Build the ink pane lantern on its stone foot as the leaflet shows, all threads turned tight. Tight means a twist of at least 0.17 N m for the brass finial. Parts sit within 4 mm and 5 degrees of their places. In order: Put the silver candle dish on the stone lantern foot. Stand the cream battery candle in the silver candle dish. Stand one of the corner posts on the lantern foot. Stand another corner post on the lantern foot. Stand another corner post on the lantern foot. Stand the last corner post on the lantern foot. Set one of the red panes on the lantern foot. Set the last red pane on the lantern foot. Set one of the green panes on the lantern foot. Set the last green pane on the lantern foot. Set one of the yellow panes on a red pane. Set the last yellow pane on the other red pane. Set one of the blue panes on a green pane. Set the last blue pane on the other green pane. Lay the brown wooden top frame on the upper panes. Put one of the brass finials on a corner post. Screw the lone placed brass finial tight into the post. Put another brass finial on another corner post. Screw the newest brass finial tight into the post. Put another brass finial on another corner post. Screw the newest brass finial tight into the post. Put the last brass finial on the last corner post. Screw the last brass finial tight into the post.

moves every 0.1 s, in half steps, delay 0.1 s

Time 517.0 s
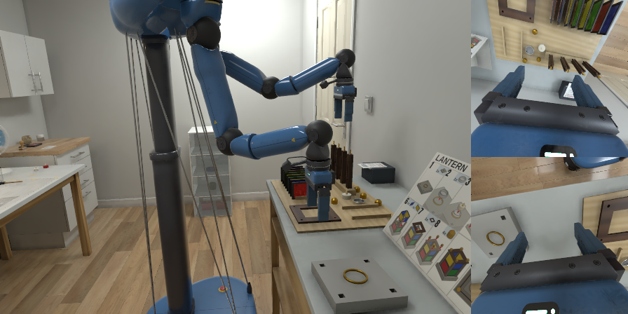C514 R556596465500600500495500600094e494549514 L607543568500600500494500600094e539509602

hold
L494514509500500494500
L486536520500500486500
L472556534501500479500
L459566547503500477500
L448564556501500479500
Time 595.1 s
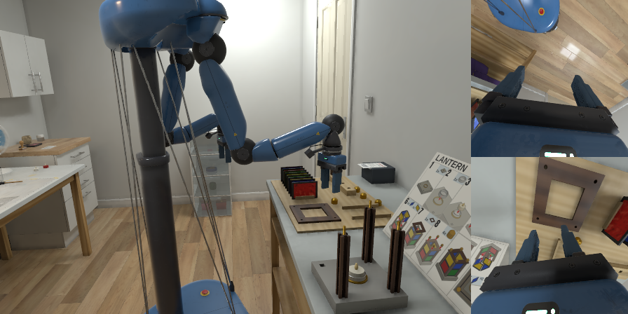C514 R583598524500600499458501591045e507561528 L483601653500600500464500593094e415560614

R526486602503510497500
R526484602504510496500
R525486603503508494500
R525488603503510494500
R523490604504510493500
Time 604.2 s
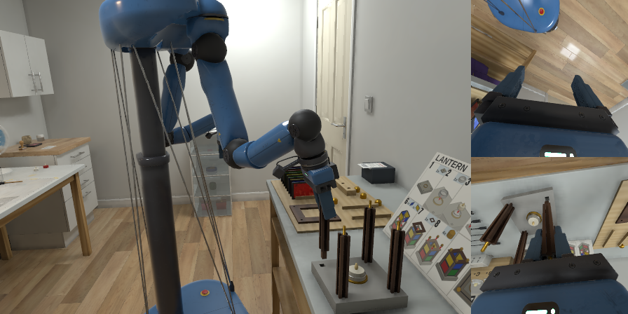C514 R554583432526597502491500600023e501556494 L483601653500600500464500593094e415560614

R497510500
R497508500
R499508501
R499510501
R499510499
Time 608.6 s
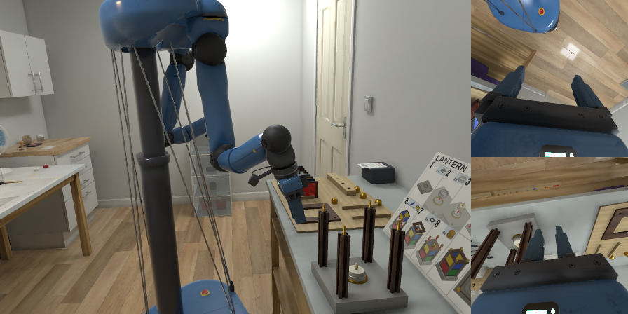C514 R540593455526597502493500600026e486564518 L483601653500600500464500593094e415560614

R520504602503502500500
R528504600
R532504599
R533504597500500500500
R535504599
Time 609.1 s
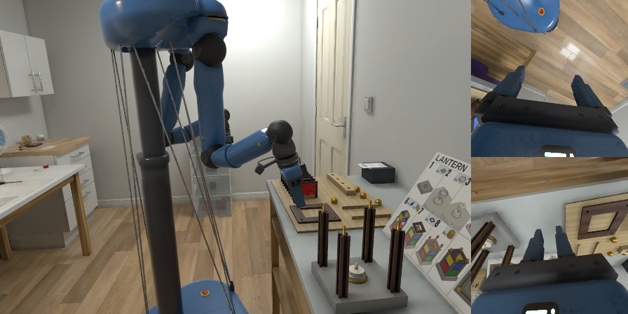C514 R547594483525597502494500600026e476565531 L483601653500600500464500593094e415560614

R536504600
R536504597
R535504599501502499500
R535502599
R535502599
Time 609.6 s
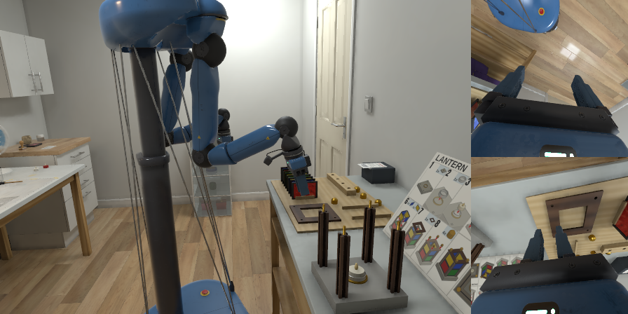C514 R557595510525597501495500600026e469564531 L483601653500600500464500593094e415560614

R535504599
R535504602
R535504602
R535502602
R530502600
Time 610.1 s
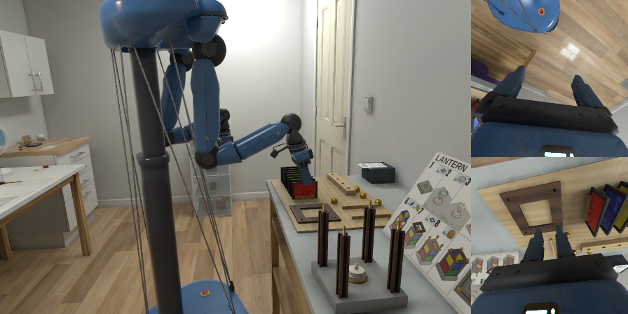C514 R565596538526597501495500600026e475565527 L483601653500600500464500593094e415560614

R529504596501502501500
R529504590
R525506575
R519508558
R512510537
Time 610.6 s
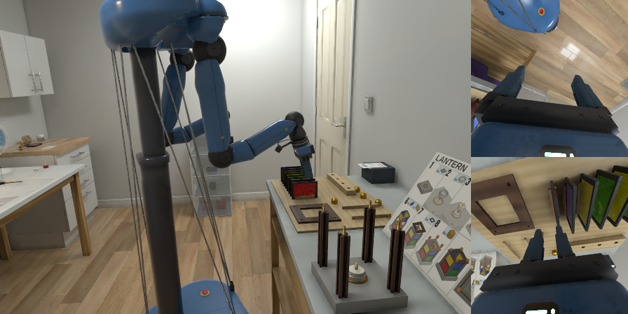C514 R572598560525597501496500600026e486565531 L483601653500600500464500593094e415560614

R506510520
R503506508
R501502501
hold
hold
hold
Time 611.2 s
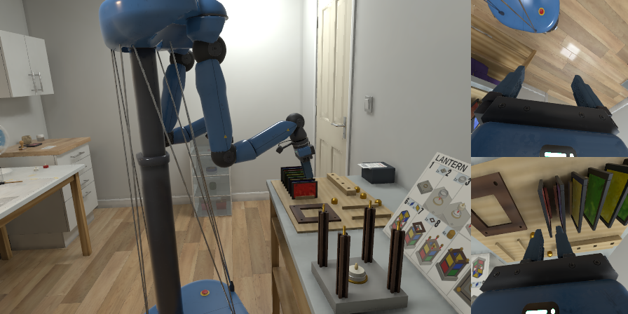C514 R573600563525597501496500600026e487564531 L483601653500600500464500593094e415560614

R500522500
R500542497500500497500
R500548497
R499544499
R500526500
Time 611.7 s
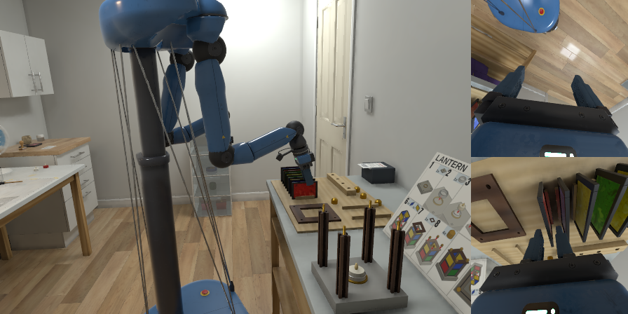C514 R573609562526597501496500600026e485565530 L483601653500600500464500593094e415560614

R500508500
hold
R500498500500498500474
R500498500
hold
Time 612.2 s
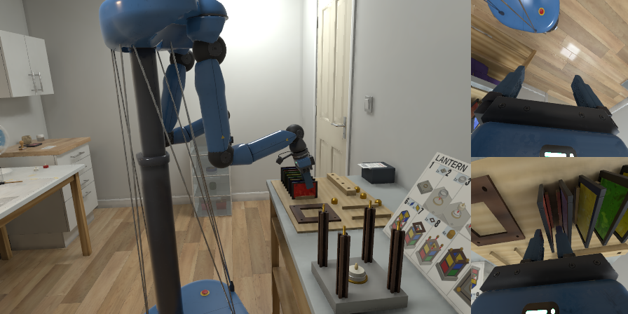C514 R573610563526597502495500600021e485565530 L483601653500600500464500593094e415560614

hold
hold
hold
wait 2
R500472500
R500442497500502500500
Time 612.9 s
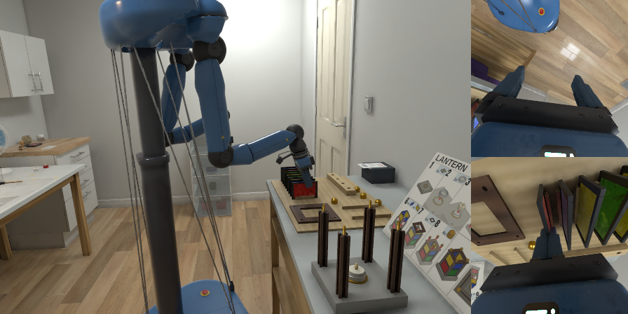C514 R573608563526596502495500600005e485565530 L483601653500600500464500593094e415560614

R501424484500506500500
R503420466500512500500
R504434439500520500500
R506452414499530499500
R509464400499534499500
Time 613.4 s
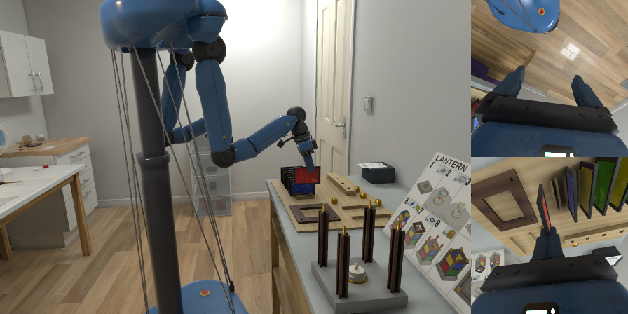C514 R574590549527596498511499599005e487565530 L483601653500600500464500593094e415560614

R509470397499534499500
R509468397499534496500
R508466398497534494500
R509466400494534494500
R511464398493534493500
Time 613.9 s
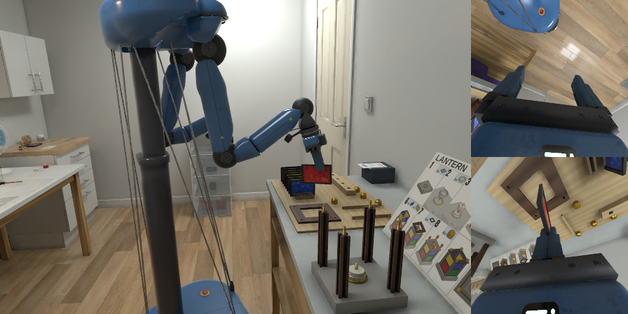C514 R576580521528595488542499591005e490564528 L483601653500600500464500593094e415560614

R511462398494534492500
R509460397493534490500
R508458398491532492500
R508458398491532492500
R508462398491532492500
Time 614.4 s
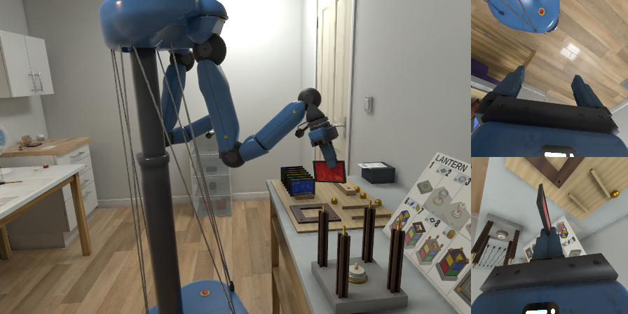C514 R579569493530592473568500573005e498563524 L483601653500600500464500593094e415560614

R508466398493532493500
R508470398494532497500
R506474397496530499500
R505478395500528500500
R505482395501528501500
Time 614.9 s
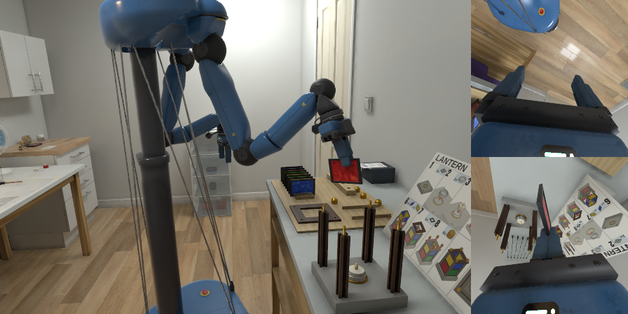C514 R580562464523590462586500551005e510558513 L483601653500600500464500593094e415560614

R506484397503528503500
R506488397504528501500
R505492398507528501500
R505494398507528501500
R506496402509524503500
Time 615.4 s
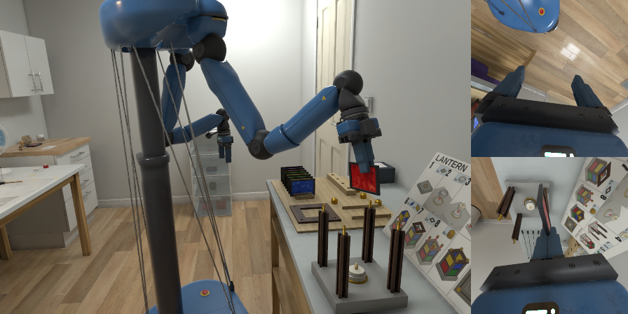C514 R582559435510592463597500525005e522548497 L483601653500600500464500593094e415560614

R505498412509522503500
R504500428507518501500
R504502445506514500500
R504506465504510499500
R503508480503506500500
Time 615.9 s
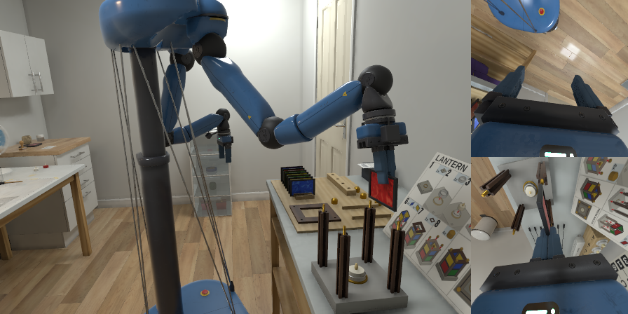C514 R583559416503595468600500509005e528538484 L483601652500600500464500593094e415560614

hold
hold
R500498500
hold
R500500500
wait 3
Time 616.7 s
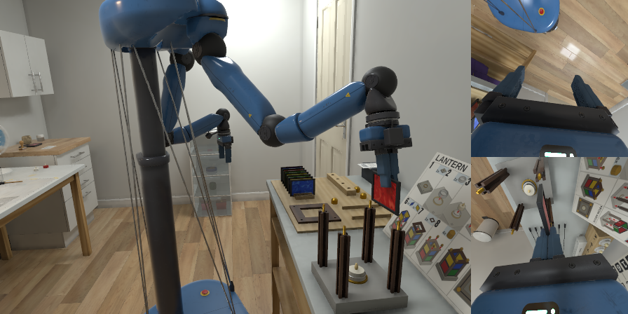C514 R583560415503595469600500508005e528537483 L483601653500600500464500593094e415560614

R500518500500500497500
R500536500
R499532501
R500518500
R500508503
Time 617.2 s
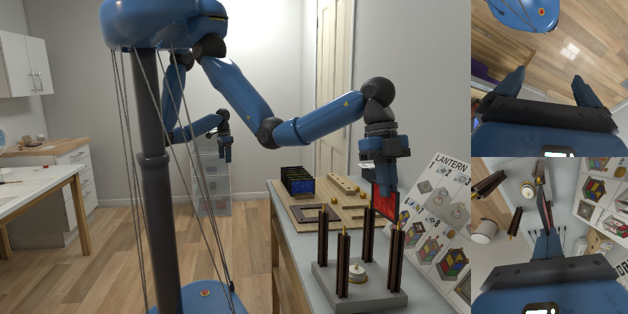C514 R583566415504595469600499508005e526539485 L483601652500600500464500593094e415560614

R499504504
R500504503
R500508500503500500500
R503512497506500500500
R503512494508500500500
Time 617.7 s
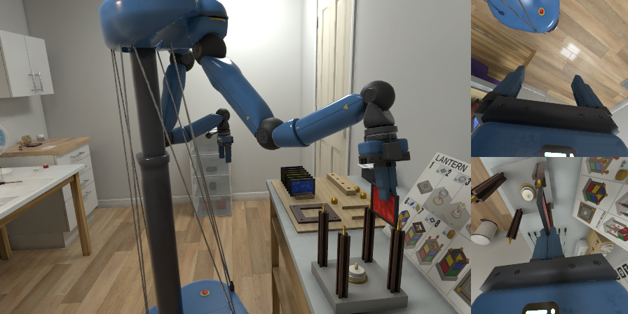C514 R583569416504596471600499508005e526539485 L483601653500600500464500593094e415560614

R501506496
R501500499503500500500
hold
hold
R494510500
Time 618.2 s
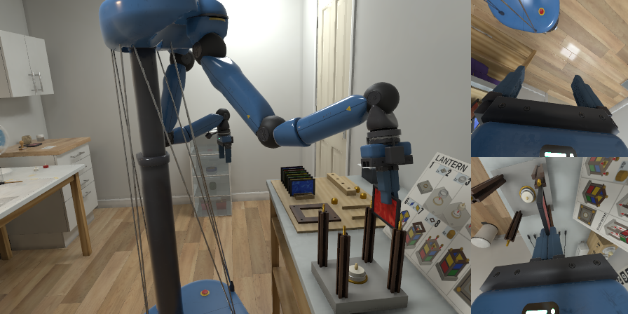C514 R584570415504596474600499508005e527538483 L483601653500600500464500593094e415560614

R492526500
R496554499
R501578499
R503590500
R503592500
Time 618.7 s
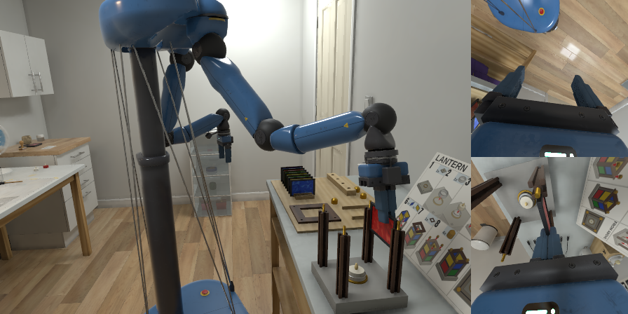C514 R583586415503597474600499508005e524541485 L483601652500600500464500593094e415560614

R503590500
R501584501
R499556501
R499524501
R500506500
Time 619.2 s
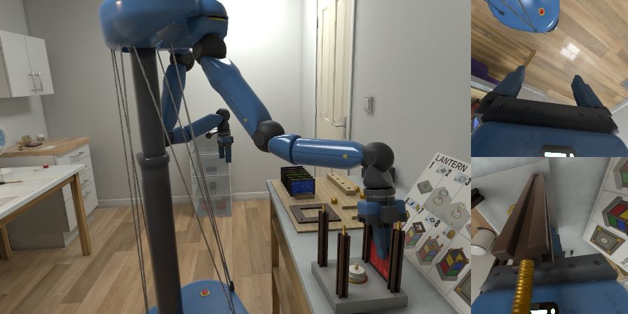C514 R583604415504596474600499508005e524541486 L483601652500600500464500593094e415560614

hold
R500500500
hold
R500500500500500500517
hold
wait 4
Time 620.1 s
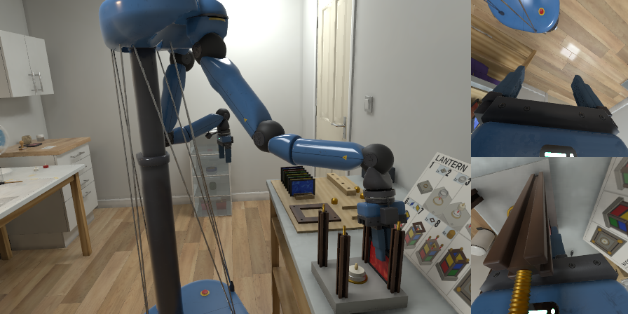C514 R583605415504596474600498508022e524541486 L483601653500600500464500593094e415560614

hold
hold
R499470501
R499438501
R500414500
R500402500
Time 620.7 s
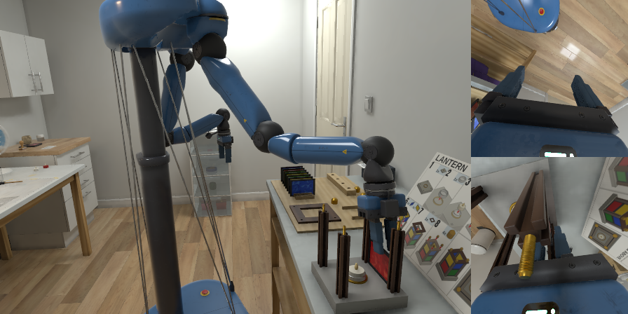C514 R583596415504596474600498508022e524542486 L483601652500600500464500593094e415560614

R500400500
R499408501501498501504
R500430511499496501500
R497454528497490500500
R496476561497480500500
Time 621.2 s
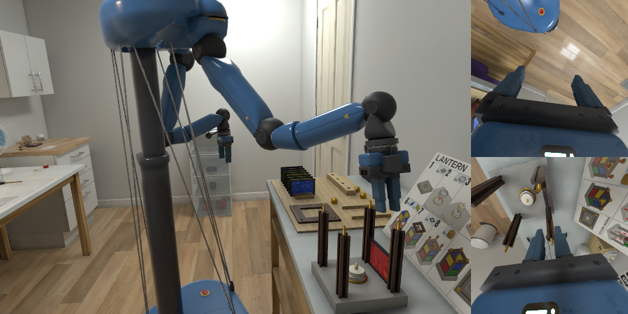C514 R583572417504596473599499511023e525541486 L483601652500600500464500593094e415560614

R496490586494472500500
R495500602494468500500
R494504606496468499500
R494508606497468500500
R494512606499470501500
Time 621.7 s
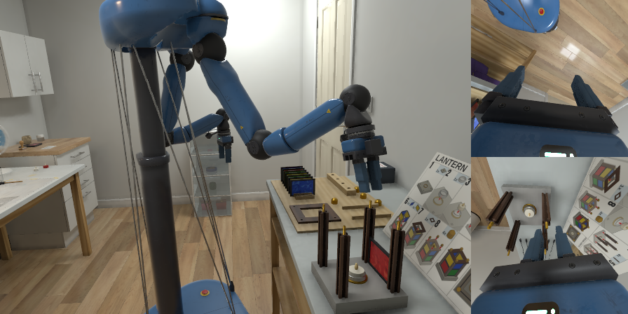C514 R582570442513595471593499538026e516553503 L483601653500600500464500593094e415560614

R494514606500474500500
R494516606500476500500
R495516608500476500500
R495516608501476501500
R494518606501478501500
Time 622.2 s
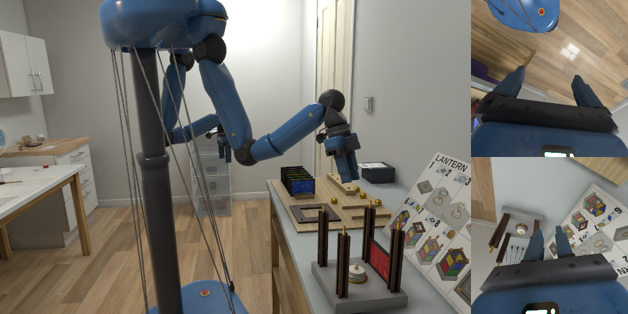C514 R580574472520594474580500559026e505560517 L483601653500600500464500593094e415560614

R494520606501478501500
R494520606503480500500
R494520606504480501500
R492520608503480503500
R492520605503482503500
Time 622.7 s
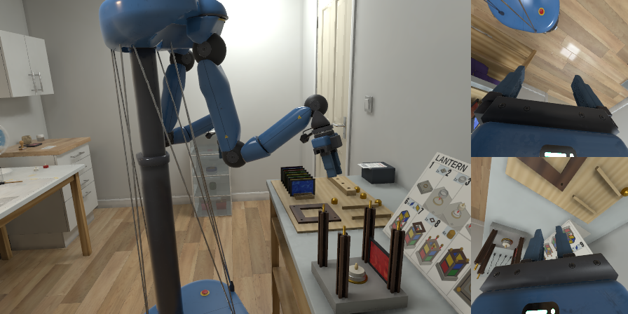C514 R578579501523595480567500574026e495564526 L483601653500600500464500593094e415560614

R492520605503482503500
R494520606503480503500
R494518606501480501500
R494520606501480501500
R494520606504480501500
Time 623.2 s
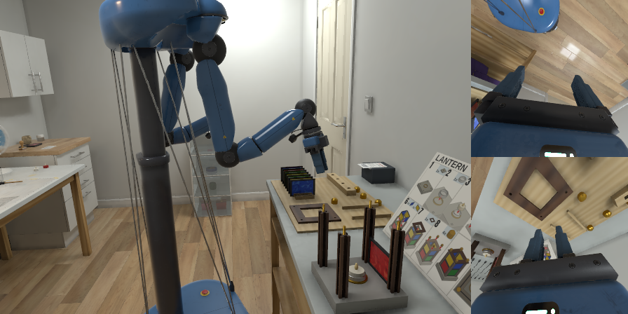C514 R576585531524596484552501585026e490564530 L483601653500600500464500593094e415560614

R495518608504478501500
R495518608501478501500
R495518608501480501500
R492518608501480501500
R492516608501478501500
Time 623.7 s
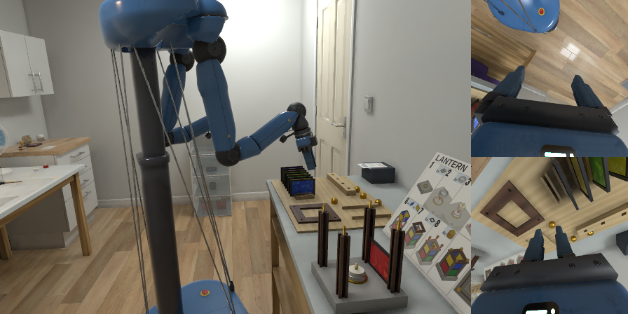C514 R574590561526596490534500594026e492564535 L483601653500600500464500593094e415560614

R495516608501476501500
R495516608501476501500
R495516608501478501500
R495516608501478501500
R494514603503478500500
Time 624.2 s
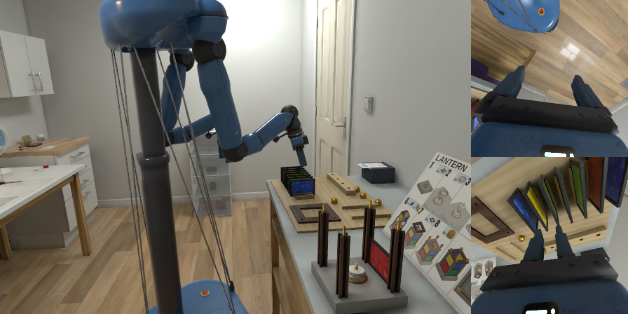C514 R571594590526597496513501599026e499561545 L483601653500600500464500593094e415560614

R494514595501478499500
R496514578500482500500
R498514559501486501500
R497514537
R497512520501496499500
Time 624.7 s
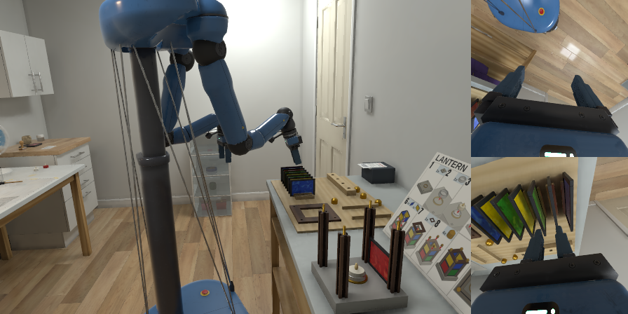C514 R570599612526597500496501600026e503558554 L483601653500600500464500593094e415560614

R499508507
hold
hold
R500500500
hold
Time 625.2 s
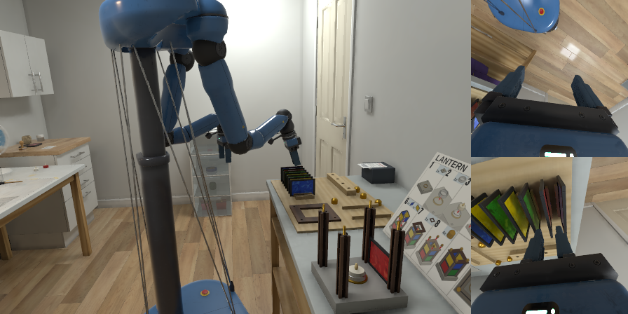C514 R570600614526596501495500600026e502558554 L483601653500600500464500593094e415560614

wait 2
R500520500
R500540500501500501500
R500546500
R501542501
R501524501
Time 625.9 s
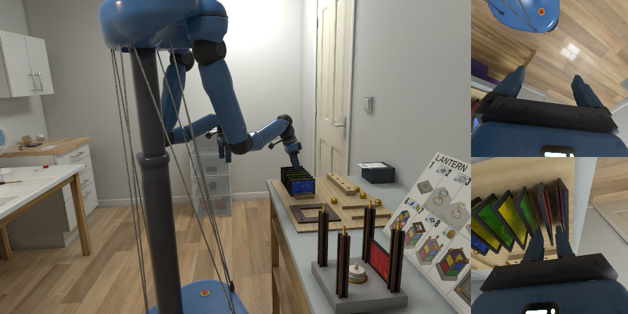C514 R570608614526597501495500600026e502559553 L483601653500600500464500593094e415560614

R500506500
hold
R500500500500500500474
hold
R500498500
hold
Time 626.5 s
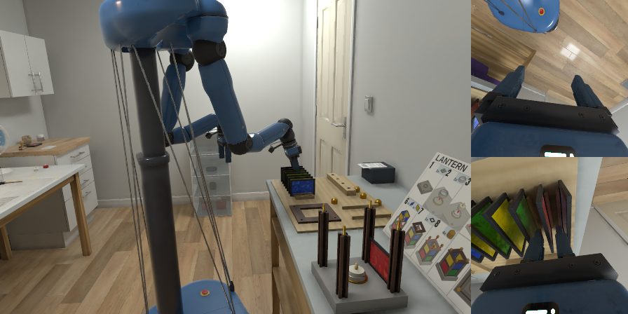C514 R570610614526597502495500600023e502559553 L483601653500600500464500593094e415560614

hold
hold
hold
hold
R500470500
R501436499
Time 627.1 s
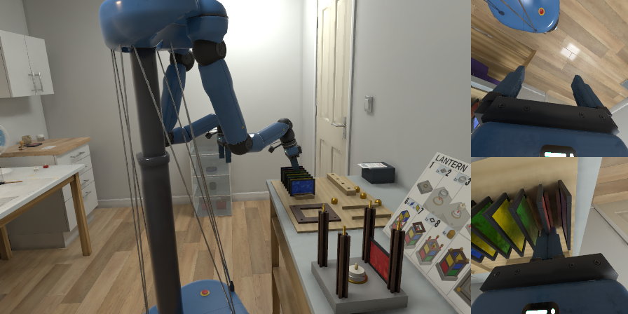C514 R570608614526597502495500600005e502559553 L483601653500600500464500593094e415560614

R500414494499502501500
R500410483499504501500
R501426450500510500500
R501450419500518500500
R501472397499522499500
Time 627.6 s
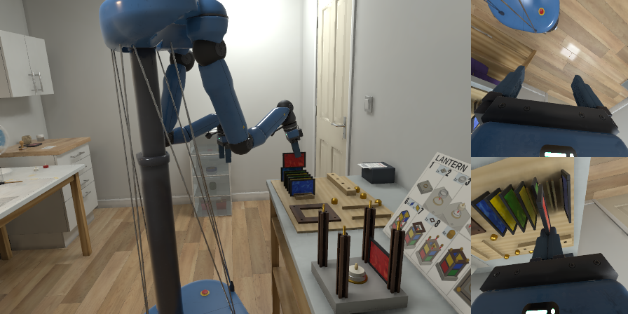C514 R570587604526597500503499600005e502559551 L483601653500600500464500593094e415560614

R502484387499524499500
R503488385499524499500
R505488387497526497500
R505490387497526494500
R505490387496524493500
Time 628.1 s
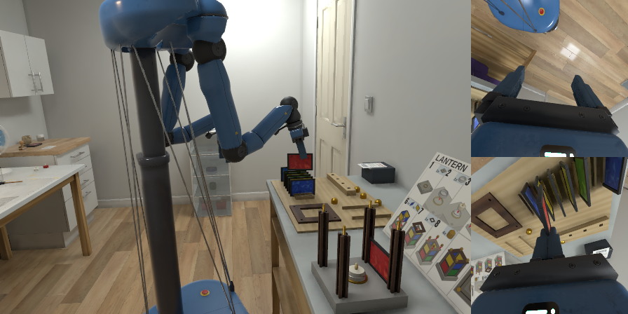C514 R571583573528596493526499597005e495563538 L483601653500600500464500593094e415560614

R508488387496524493500
R509488385496524493500
R511490384494524492500
R512490385494524489500
R515488385493524487500
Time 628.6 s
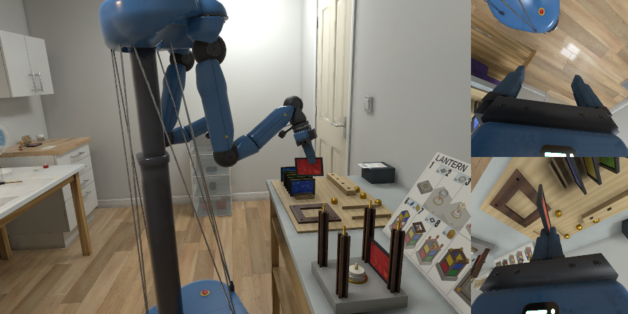C514 R574580541532593484547499588005e488564531 L483601653500600500464500593094e415560614

R515486385490524487500
R515486385490524487500
R516488384489524486500
R518488383486524486500
R516486384486524486500
